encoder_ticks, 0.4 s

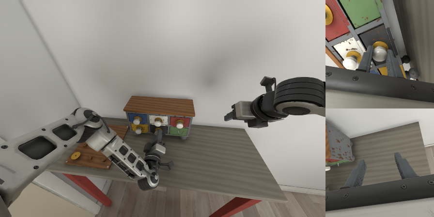R joints 121 56 -123 125 66 -62 -107, 472 -216 236, 57 2 -82, 5 -100 0, 62. L joints 70 16 -136 100 -24 -104 -172, 479 97 78, 100 4 0, -2 59 -81, 29. Torso joints 481. Base. Camera 125 14 526, 78 12 -62, 16 -99 0
3422,2690,653,3474,2801,1346,831,62,2841,2228,505,3182,1769,862,89,29,481,0,0,2048

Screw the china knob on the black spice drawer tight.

3421,2690,652,3474,2799,1347,832,62,2864,2204,471,3181,1808,849,78,24,481,0,0,2048
